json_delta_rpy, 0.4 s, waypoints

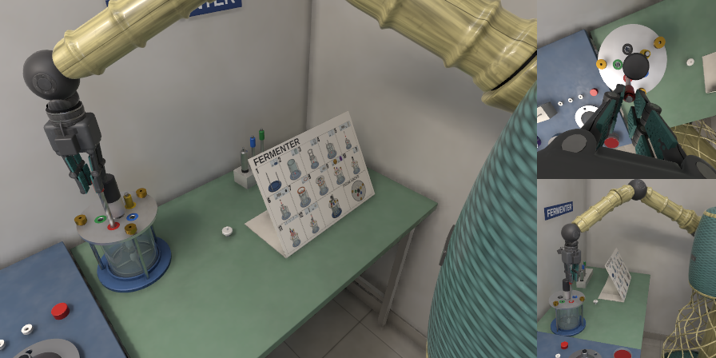R 876 110 332, 0 0 -100, -78 -63 0, 18. Base. Camera 208 408 784, 46 -66 -59, -83 -56 -2

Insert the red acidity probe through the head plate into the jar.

{"arm": {"position": {"x": 0.0, "y": 0.1, "z": -50.3}, "grip": 0.00}, "base": {"forward": -0.1, "left": 0.0, "turn_left": 0.0}}
